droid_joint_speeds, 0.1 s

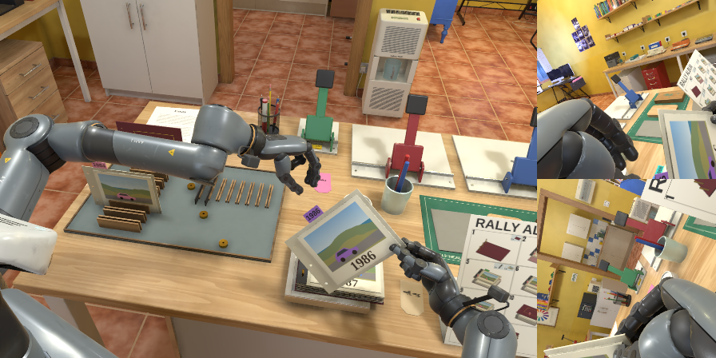R joints 12 62 4 93 138 -54 46, 599 -301 245, 0 97 22, 94 8 -34, 0, tips 16 39 123, 24 55 125, 6 54 124, -13 42 57. L joints 92 53 -67 112 66 -53 70, 583 -95 330, 11 -38 -92, -87 40 -27, 13, tips 16 -32 123, 25 -62 125, 6 -61 125, -13 -40 67. Torso joints 556. Base. Camera 12 -329 870, 66 37 -65, 50 -86 3

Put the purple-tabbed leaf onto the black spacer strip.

[-0.36, 0.54, 0.00, 0.37, -0.09, 0.37, 0.71, 1.00, 0.000, 0.000, 0.000, 0.000, 0.000, 0.000, 0.000, 0.000, 0.000, 0.000, 0.000, 0.000, 0.04, -0.07, 0.01, -0.29, 0.58, 0.11, -1.16, 0.86, 0.000, 0.000, 0.000, 0.000, 0.000, 0.000, 0.000, 0.000, 0.000, 0.000, 0.000, 0.000, 0.000, 0.000, 0.000, 0.00]
